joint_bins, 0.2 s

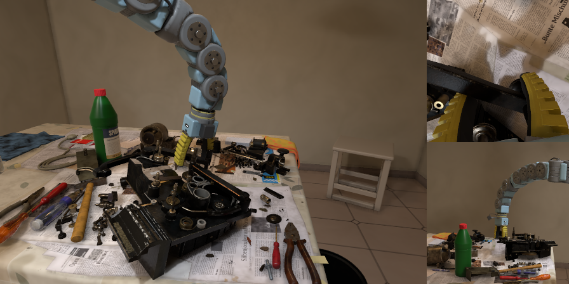R joints -6 30 32 -7 10 -23 86, 580 -330 92, 6 23 -97, 52 -84 -17, 63. Torso joints 388. Base. Camera -91 -376 380, 95 -2 -32, -2 -100 0

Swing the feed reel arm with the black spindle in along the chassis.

128 128 128 128 127 128 121 217 128 128 128 128
